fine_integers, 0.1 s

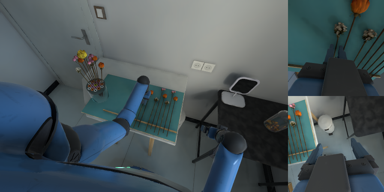R 459 -220 179, 53 0 -85, 0 -100 0, 94. L 581 227 36, -1 0 -100, 7 -100 0, 18. Base. Head 22 54. Camera 98 27 833, 54 22 -81, 37 -93 0
45906,-22013,17890,30156,-56,8687,9400,58144,22684,3620,-31389,-1034,139,1774,0,0,0,3827,9426

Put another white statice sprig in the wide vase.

45907,-22011,17891,30155,-55,8688,9400,58121,22692,2559,-31440,-1035,-23,1774,-17,5,1,3829,9427
